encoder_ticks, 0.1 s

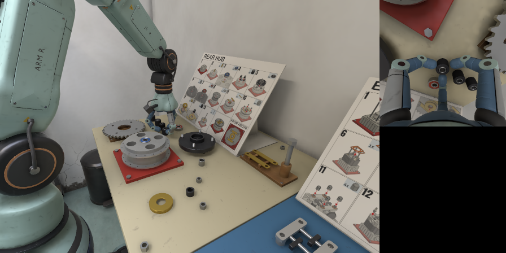R joints -23 5 117 -6 47 -63, 352 149 12, 0 0 -100, 0 100 0, 30, tips 0 -21 133, 21 12 132, -21 11 133. Torso joints 126. Base. Camera 66 -462 345, 49 76 -42, 84 -54 1
1786,2101,3383,1976,2587,1332,30,0,-21,133,21,12,132,-21,11,133,126,0,0,2048

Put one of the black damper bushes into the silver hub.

1786,2101,3383,1976,2587,1332,23,0,-18,133,17,10,132,-16,9,133,126,0,0,2048
